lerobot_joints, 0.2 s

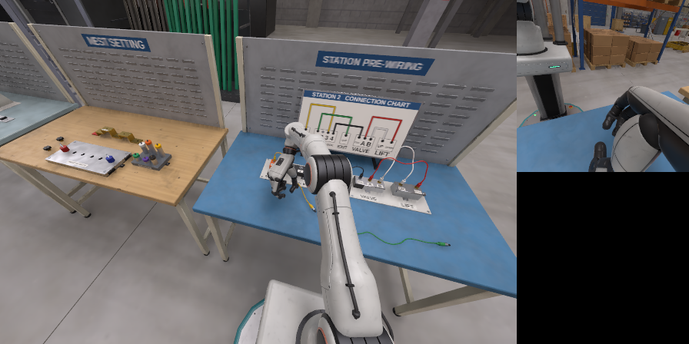R joints -17 61 54 -111 -136 115, 556 184 80, -30 -37 -88, -77 64 0, 14, tips 24 41 154, 24 92 156, 9 62 105, -14 57 94, -30 55 85. Torso joints 572. Base. Camera 20 179 779, 67 19 -72, 27 -96 0
{"j1.pos": -16.7, "j2.pos": 60.9, "j3.pos": 54.3, "j4.pos": -111.4, "j5.pos": -135.8, "j6.pos": 115.4, "grip.pos": 11, "thumb_x.pos": 24.2, "thumb_y.pos": 41.0, "thumb_z.pos": 154.3, "index_x.pos": 24.4, "index_y.pos": 91.9, "index_z.pos": 156.2, "middle_x.pos": 9.2, "middle_y.pos": 61.6, "middle_z.pos": 105.4, "ring_x.pos": -14.2, "ring_y.pos": 57.2, "ring_z.pos": 93.6, "little_x.pos": -30.5, "little_y.pos": 55.0, "little_z.pos": 84.7, "t1.pos": 572.1, "forward.pos": 0.0, "left.pos": 0.0, "turn_left.pos": 0.0}

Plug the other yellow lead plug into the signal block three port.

{"j1.pos": -16.2, "j2.pos": 60.9, "j3.pos": 54.2, "j4.pos": -111.3, "j5.pos": -136.0, "j6.pos": 115.5, "grip.pos": 11, "thumb_x.pos": 24.1, "thumb_y.pos": 41.1, "thumb_z.pos": 154.3, "index_x.pos": 24.2, "index_y.pos": 91.6, "index_z.pos": 156.0, "middle_x.pos": 9.2, "middle_y.pos": 61.8, "middle_z.pos": 104.9, "ring_x.pos": -13.8, "ring_y.pos": 57.7, "ring_z.pos": 93.2, "little_x.pos": -29.5, "little_y.pos": 55.3, "little_z.pos": 85.0, "t1.pos": 572.1, "forward.pos": 0.1, "left.pos": -0.1, "turn_left.pos": 0.0}
